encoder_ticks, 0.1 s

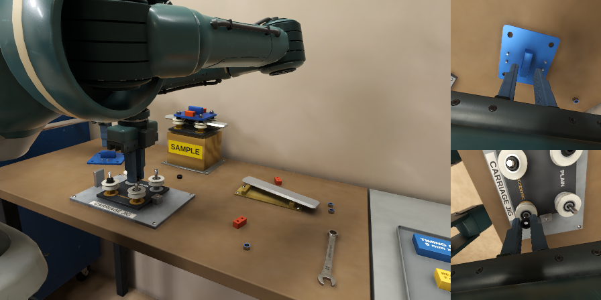R joints 93 24 -109 131 -100 75 18, 270 -58 88, 0 0 -100, 100 0 0, 14. L joints 88 47 -105 96 -93 74 -13, 477 239 62, 0 0 -100, 88 47 0, 26. Torso joints 415. Base. Camera -208 -482 365, 87 38 -32, 41 -91 6
3104,2323,806,3540,911,2899,2254,14,3044,2587,857,3138,986,2886,1903,26,415,0,0,2048

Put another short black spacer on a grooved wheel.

3097,2321,800,3537,901,2896,2256,0,3044,2587,857,3138,986,2886,1903,26,415,0,0,2048
